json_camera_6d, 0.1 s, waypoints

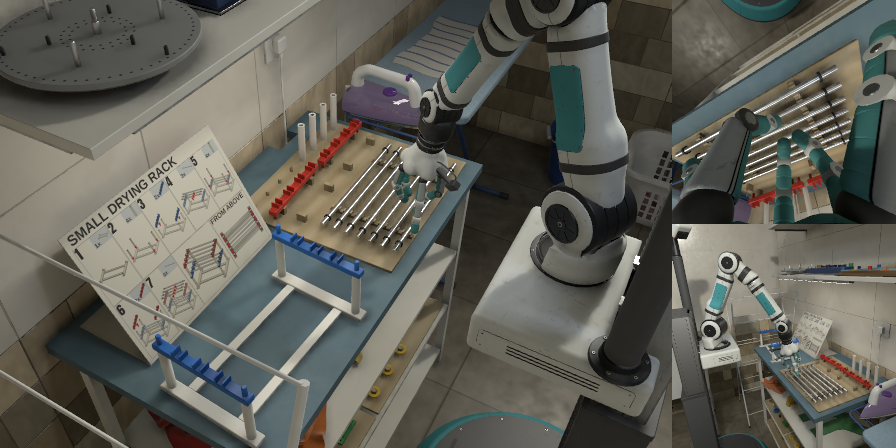R 175 -62 1505, -14 69 71, -91 -37 18, 20, tips 0 -18 146, 113 -37 129, 11 15 147, -11 14 147, -113 -37 129. Base. Camera 1921, 0 -75 -67
{"arm": {"position": [0.175, -0.062, 1.505], "rotation": [-0.387, 0.616, -0.685, -0.910, -0.373, 0.179], "gripper": 0.020, "thumb": [0.000, -0.018, 0.146], "index": [0.113, -0.037, 0.129], "middle": [0.011, 0.015, 0.147], "ring": [-0.011, 0.014, 0.147], "little": [-0.113, -0.037, 0.129]}, "base": [0.000, 0.000, 0.000]}

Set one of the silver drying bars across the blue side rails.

{"arm": {"position": [0.209, -0.080, 1.558], "rotation": [-0.468, 0.591, -0.657, -0.872, -0.429, 0.235], "gripper": 0.020, "thumb": [0.000, -0.018, 0.147], "index": [0.113, -0.037, 0.128], "middle": [0.011, 0.015, 0.147], "ring": [-0.011, 0.014, 0.147], "little": [-0.113, -0.037, 0.129]}, "base": [0.000, 0.000, -0.001]}
